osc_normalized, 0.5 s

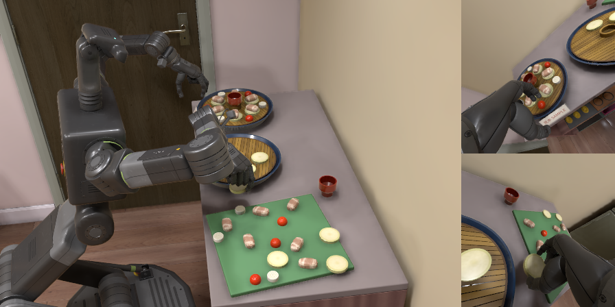R 410 -217 74, -1 0 -100, 57 -82 0, 34, tips 15 12 124, 15 78 125, 6 44 71, -10 41 62, -21 39 57. L 401 295 118, 0 0 -100, -97 26 0, 62, tips 15 -8 124, 24 -85 126, 6 -86 126, -10 -40 66, -22 -39 60. Base. Camera 54 -1394 1063, 22 78 -58, 95 -31 -5

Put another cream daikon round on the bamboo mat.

[-0.032, 0.683, -0.039, -0.002, -0.012, 0.051, 0.61, 0.000, 0.000, 0.000, 0.000, 0.000, 0.000, 0.000, 0.000, 0.000, 0.000, 0.000, 0.000, 0.000, 0.000, 0.000, 0.001, 0.004, -0.002, 0.000, 0.000, 0.000, -0.30, 0.000, 0.000, 0.000, 0.000, 0.000, 0.000, 0.000, 0.000, 0.000, 0.000, 0.000, 0.000, 0.000, 0.000, 0.000, 0.000, 0.000, 0.000]
